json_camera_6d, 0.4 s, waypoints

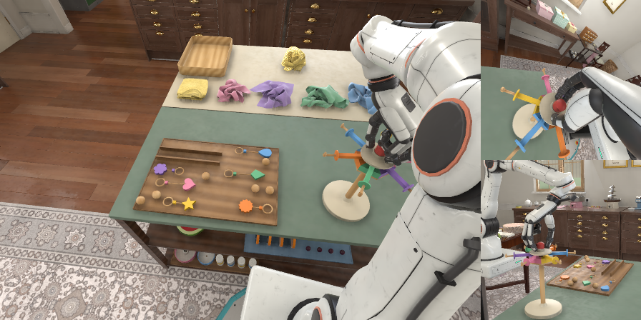R 397 -31 663, -2 61 79, 71 57 -42, 38, tips 22 37 176, 34 96 178, 8 96 178, -14 57 89, -31 56 82. Base. Camera 1588, 0 -61 -79
{"arm": {"position": [0.397, -0.031, 0.663], "rotation": [0.706, -0.554, 0.442, 0.708, 0.568, -0.420], "gripper": 0.038, "thumb": [0.022, 0.037, 0.176], "index": [0.034, 0.096, 0.178], "middle": [0.008, 0.096, 0.178], "ring": [-0.014, 0.057, 0.089], "little": [-0.031, 0.056, 0.082]}, "base": [0.000, 0.000, 0.000]}

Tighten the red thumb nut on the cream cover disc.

{"arm": {"position": [0.397, -0.031, 0.661], "rotation": [-0.084, -0.790, 0.607, 0.996, -0.062, 0.058], "gripper": 0.038, "thumb": [0.022, 0.037, 0.176], "index": [0.034, 0.096, 0.178], "middle": [0.008, 0.096, 0.178], "ring": [-0.014, 0.057, 0.093], "little": [-0.031, 0.056, 0.084]}, "base": [0.000, 0.000, 0.000]}
